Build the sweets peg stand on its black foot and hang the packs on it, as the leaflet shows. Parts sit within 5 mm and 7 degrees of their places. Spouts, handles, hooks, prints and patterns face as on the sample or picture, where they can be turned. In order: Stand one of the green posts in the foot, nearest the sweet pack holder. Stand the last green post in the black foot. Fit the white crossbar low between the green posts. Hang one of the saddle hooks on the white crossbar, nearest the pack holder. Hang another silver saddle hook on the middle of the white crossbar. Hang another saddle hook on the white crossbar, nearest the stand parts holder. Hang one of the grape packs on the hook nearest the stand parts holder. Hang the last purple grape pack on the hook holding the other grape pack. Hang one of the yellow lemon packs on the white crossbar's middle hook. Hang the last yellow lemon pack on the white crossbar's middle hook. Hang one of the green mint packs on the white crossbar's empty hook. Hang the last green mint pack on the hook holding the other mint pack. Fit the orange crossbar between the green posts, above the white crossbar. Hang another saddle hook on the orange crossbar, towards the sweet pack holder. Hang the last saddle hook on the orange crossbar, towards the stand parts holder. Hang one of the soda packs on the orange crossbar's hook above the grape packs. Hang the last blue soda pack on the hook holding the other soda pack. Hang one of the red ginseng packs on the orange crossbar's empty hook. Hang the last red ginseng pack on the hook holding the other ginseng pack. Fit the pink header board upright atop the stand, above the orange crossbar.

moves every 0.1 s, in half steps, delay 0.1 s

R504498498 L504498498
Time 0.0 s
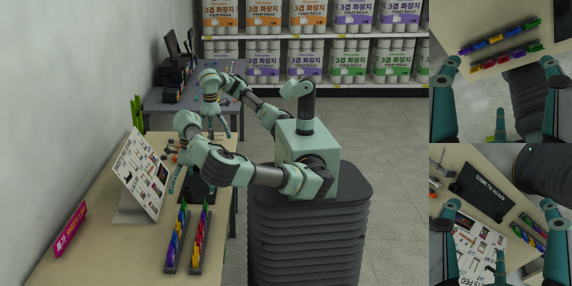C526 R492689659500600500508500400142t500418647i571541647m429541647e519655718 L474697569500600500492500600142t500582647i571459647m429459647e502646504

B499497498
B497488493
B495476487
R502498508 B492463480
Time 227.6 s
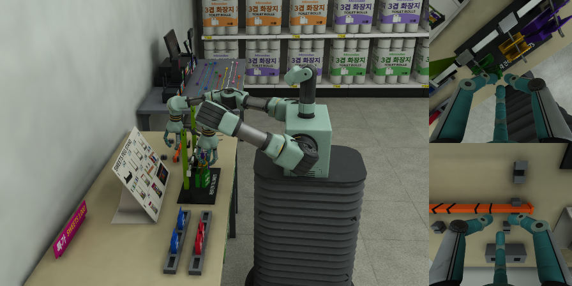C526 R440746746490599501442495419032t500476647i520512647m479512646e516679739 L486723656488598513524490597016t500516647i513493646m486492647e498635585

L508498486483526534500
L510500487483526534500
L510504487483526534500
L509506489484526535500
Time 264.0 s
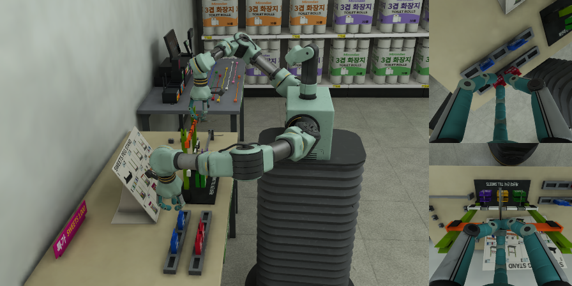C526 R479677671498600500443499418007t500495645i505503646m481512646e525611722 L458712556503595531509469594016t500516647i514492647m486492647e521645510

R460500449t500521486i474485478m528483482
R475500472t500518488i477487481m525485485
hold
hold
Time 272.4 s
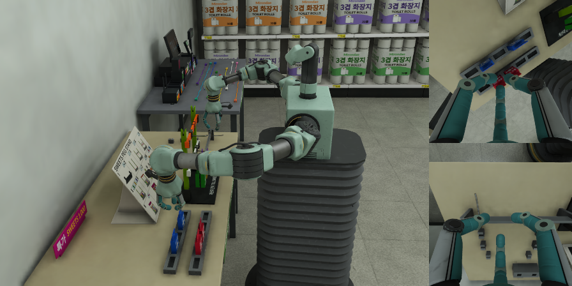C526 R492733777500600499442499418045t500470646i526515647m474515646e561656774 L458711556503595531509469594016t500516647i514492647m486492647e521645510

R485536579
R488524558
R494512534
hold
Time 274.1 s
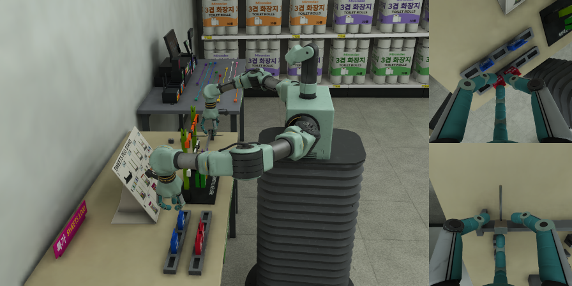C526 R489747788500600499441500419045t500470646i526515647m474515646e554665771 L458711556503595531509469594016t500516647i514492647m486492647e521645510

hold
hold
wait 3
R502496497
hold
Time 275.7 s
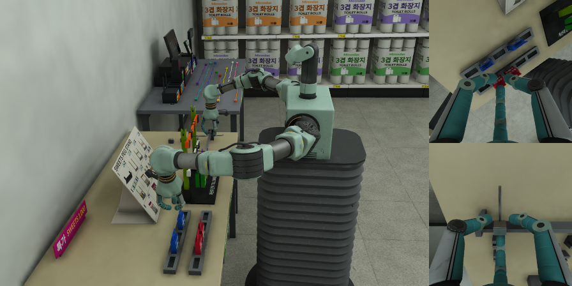C526 R489747788500600500442500418035t500475646i522513647m477513646e554665771 L458711556503595531509469594016t500516647i514492647m486492647e521645510

Rt500505500i495497500m504498500
Rt500505500i495497500m504498500
Rt500505500i495497500m501499500
Rt500505500i495497500m499500500
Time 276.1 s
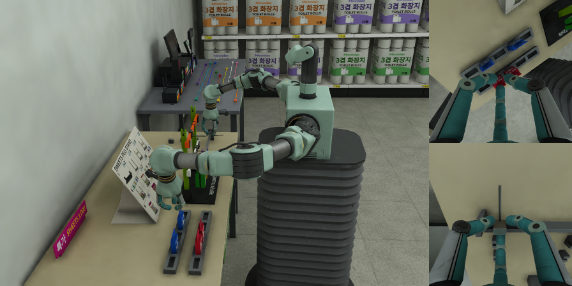C526 R489747788500600500442500418023t500482647i515509647m480512647e554665771 L458711556503595531509469594016t500516647i514492647m486492647e521645510

Rt500505500i495497500
Rt500505500i495497500
Rt500505500i495497500
Rt500505500i495497499
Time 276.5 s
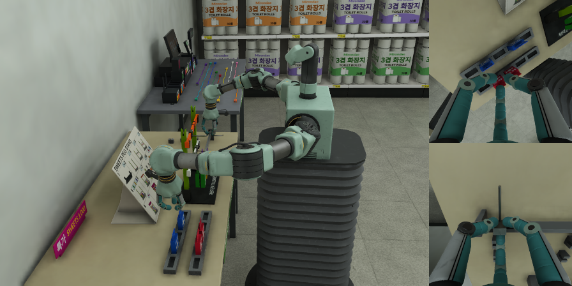C526 R489747788500600500442500418016t500488647i510506647m479512647e554665771 L458711556503595531509469594016t500516647i514492647m486492647e521645510

Rt500505500i494497499
Rt500505500
Rt500505500i499500500
Rt500510494i486493491m514492494
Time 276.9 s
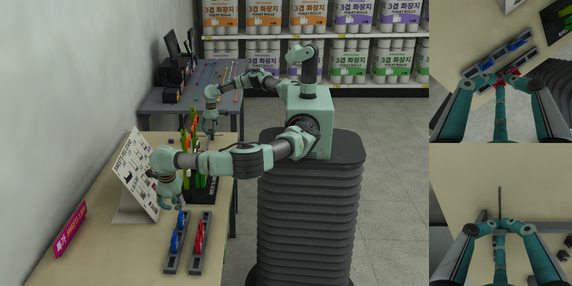C526 R489747788500600500442500418012t500492647i507504647m478512647e554665771 L458711556503595531509469594016t500516647i514492647m486492647e521645510

Rt500520486i474485479m527484484
R500496500t500523483i470483473m531482479
R501486498t500518487i476486480m526485484
R501470498t500518488m525486485
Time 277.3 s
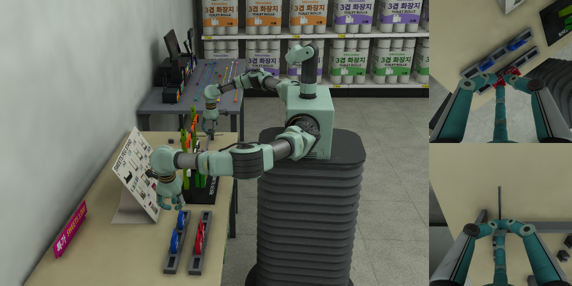C526 R489747788500600500442500418007t500494645i505503646m481511646e554664771 L458711556503595531509469594016t500516647i514492647m486492647e521645510

R500448496e498472499 Le495500504
R501432491
R499424465t500519487i475486479m527485483
R500422436t500522485i472484475m530483480
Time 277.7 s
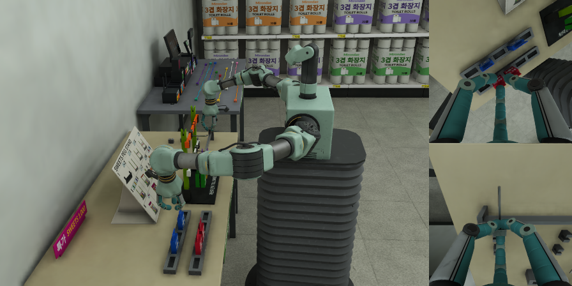C526 R489738786500600500442500419007t500494645i505503646m481511646e556659772 L458711556503595531509469594016t500516647i514492647m486492647e521645510

R502420409t500518489i476487481m525486485
R504416394
R507414388t500519487i475486479m527485483
R509412385t500522485i472484475m530483480
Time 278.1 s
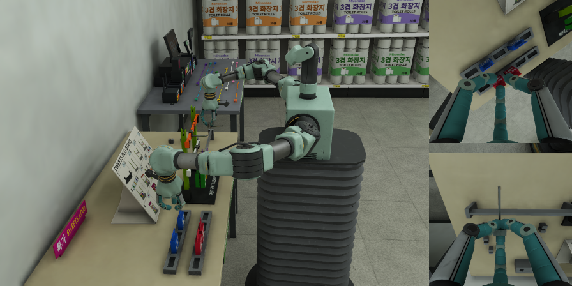C526 R489725770499600501442500418007t500494645i505503646m481511646e559652773 L458711556503595531509469594016t500516647i514492647m486492647e521645510

R510412386t500524482i470483471m532481476e493448489
R512412387t500525481i468482469m534481475e490442485
R512414387e488438481
R512414387499500502500
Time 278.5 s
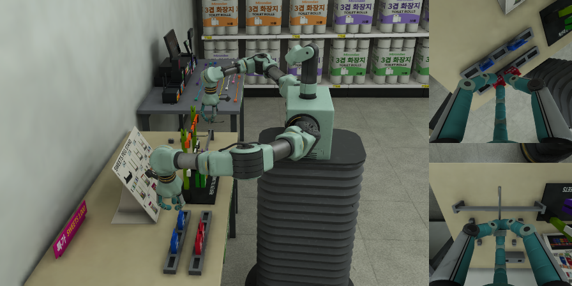C526 R491711752499600501442500418006t500494645i505503645m481511646e559643771 L458711556503595531509469594016t500516647i514492647m486492647e521645510

R510414386
R508416387t500522484i471483473m531482478
R504416385t500517489i477487481m525486485
R501418383
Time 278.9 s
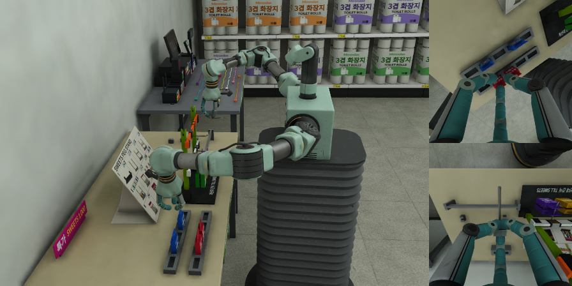C526 R492699735498600501442500418006t500494645i505503645m481511646e556635768 L458711556503595531509469594016t500516647i514492647m486492647e521645510

R496422382
R490426381
R479432380
R469438378
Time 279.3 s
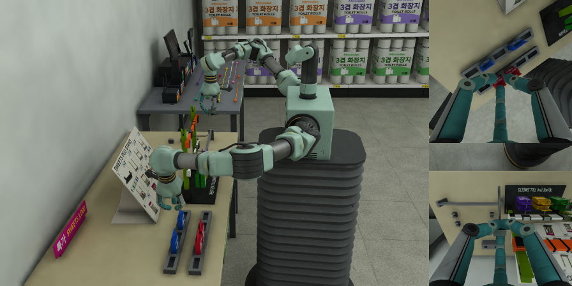C526 R491685713499600501442500418007t500494645i505503646m481511646e547621756 L458712556503595531509469594016t500516647i514492647m486492647e521645510

R454448379499500502500
R441458383
R432474398
R429486415
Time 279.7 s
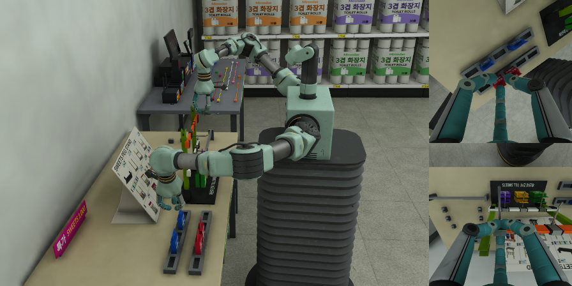C526 R482677693498600501442500418007t500494645i505503646m481511646e535613740 L458712556503595531509469594016t500516647i514492647m486492647e521645510

R443496439t500519487i475486479m526485483
R459498463t500518489i477487481m525486485
R480500482
hold
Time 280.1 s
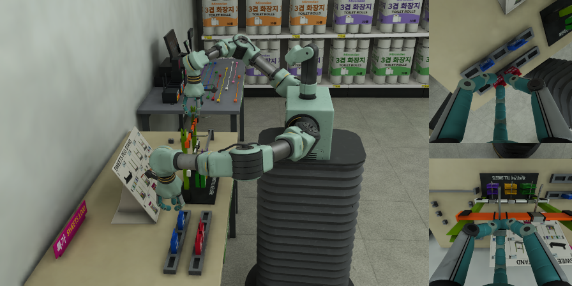C526 R474677685499600501442500418007t500494645i505503646m481511646e529613732 L458712556503595531509468594016t500516647i514492647m486492647e521645510

R500498500499500502500
hold
hold
hold
R503498502
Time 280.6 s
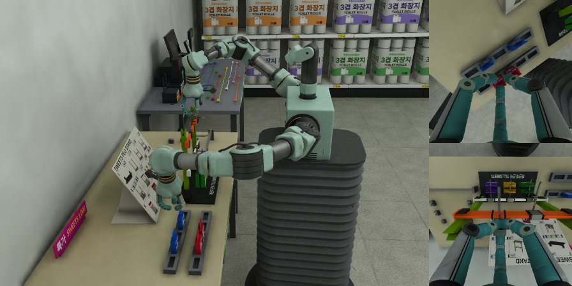C526 R473677684498600500442499418007t500494645i505503646m481511646e528614731 L458712556503595531509468594016t500516647i514492647m486492647e521645510

hold
R507502504496500502500
R509508505495498504500e505506515
R508514507494498506500
R508516507
